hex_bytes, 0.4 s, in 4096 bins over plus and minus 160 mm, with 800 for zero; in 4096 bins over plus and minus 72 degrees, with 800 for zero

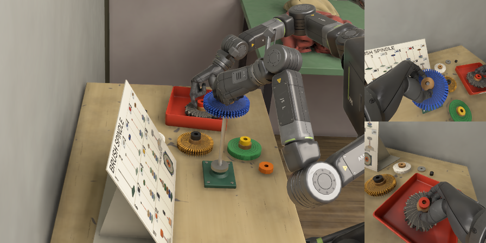R 126 988 1764, 3 86 -50, -100 0 -5, 21, tips 15 22 124, 15 71 125, 6 45 62, -10 43 56, -22 42 51. L 164 764 1411, -2 87 50, 100 0 5, 20, tips 16 -23 124, 15 -71 125, 6 -45 62, -10 -43 56, -22 -42 51. Base. Camera 1027, 3 51 86, 100 -6 0

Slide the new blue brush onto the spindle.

800800800800800800EF98008008008008008008008008008008008008008008007CA7FB86D800800800F24800800800800800800800800800800800800800800800800800800
